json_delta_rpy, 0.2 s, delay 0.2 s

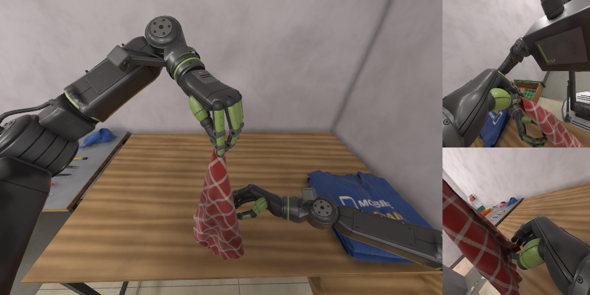R 396 -28 947, -30 89 -34, 93 35 10, 20, tips 15 29 124, 21 64 125, 4 64 126, -13 65 122, -28 67 109. L 372 5 1181, -26 -18 -95, 65 69 -31, 0, tips 14 -50 124, 23 -55 127, 2 -49 124, -13 -47 122, -28 -49 109. Base. Head 0 36. Camera 123 1 1365, 80 0 -60, 0 -100 0

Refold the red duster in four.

{"right": {"position": {"x": -1.5, "y": 3.3, "z": -2.0}, "grip": 0.11, "thumb": {"thumb_x": -0.1, "thumb_y": 4.3, "thumb_z": -0.1}, "index": {"index_x": 0.0, "index_y": -4.4, "index_z": 0.1}, "middle": {"middle_x": 0.0, "middle_y": -5.8, "middle_z": 0.2}, "ring": {"ring_x": 0.0, "ring_y": -4.9, "ring_z": 0.0}, "little": {"little_x": 0.0, "little_y": -4.8, "little_z": 0.0}}}
